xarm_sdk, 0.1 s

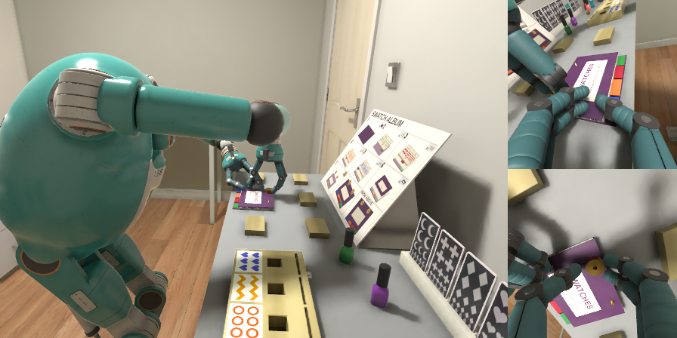R 470 67 33, 0 -2 -100, 87 -50 1, 28, tips 0 -23 145, 12 22 146, -12 22 147. L 398 99 28, 27 -86 -43, -93 -10 -36, 7, tips 0 12 145, 12 -12 146, -12 -12 146. Base. Camera 294 -836 388, 13 94 -31, 99 -13 3
right.set_servo_cartesian([470.2, 66.7, 32.9, 179.6, 0.9, 60.2])
right.set_gripper_position(188)
right.move_thumb(0.0, -22.9, 145.4)
right.move_index(11.5, 21.8, 146.3)
right.move_middle(-11.5, 22.3, 147.1)
left.set_servo_cartesian([398.5, 98.9, 27.7, -139.7, -55.8, -118.6])
left.set_gripper_position(49)
left.move_thumb(0.0, 12.4, 145.2)
left.move_index(11.5, -11.8, 146.1)
left.move_middle(-11.5, -12.3, 146.5)
base.move(0.0, 0.0, 0.0)

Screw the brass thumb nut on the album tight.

right.set_servo_cartesian([471.5, 65.5, 33.1, 179.7, 1.1, 88.1])
right.set_gripper_position(186)
right.move_thumb(0.0, -22.5, 145.0)
right.move_index(11.5, 21.9, 146.3)
right.move_middle(-11.5, 22.4, 147.0)
left.set_servo_cartesian([398.0, 100.0, 18.7, -141.3, -55.4, -117.2])
left.set_gripper_position(108)
left.move_thumb(0.0, 21.9, 148.2)
left.move_index(11.5, -12.0, 146.7)
left.move_middle(-11.5, -12.1, 147.0)
base.move(0.0, -0.1, 0.0)
